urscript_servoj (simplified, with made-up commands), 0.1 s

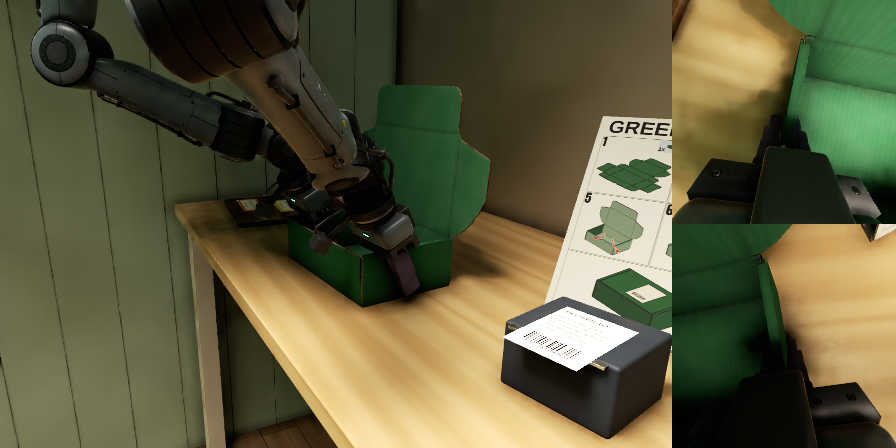R joints 7 22 -56 81 5 -50 52, 417 -115 24, 44 3 -90, 7 -100 0, 13. L joints -10 0 -28 80 32 -44 3, 400 132 27, 46 11 -88, 10 -99 -7, 17. Torso joints 631. Base. Camera 11 -723 322, 41 87 -28, 90 -43 0
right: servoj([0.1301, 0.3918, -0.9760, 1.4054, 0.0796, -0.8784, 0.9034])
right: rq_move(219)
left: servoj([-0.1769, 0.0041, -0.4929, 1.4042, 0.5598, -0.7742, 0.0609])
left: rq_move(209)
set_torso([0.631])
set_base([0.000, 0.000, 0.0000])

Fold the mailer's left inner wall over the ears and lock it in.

right: servoj([0.1310, 0.4005, -1.0046, 1.4095, 0.1293, -0.8602, 0.8952])
right: rq_move(238)
left: servoj([-0.1521, -0.0087, -0.5050, 1.3232, 0.5813, -0.7300, 0.0704])
left: rq_move(216)
set_torso([0.630])
set_base([0.000, 0.000, -0.0002])
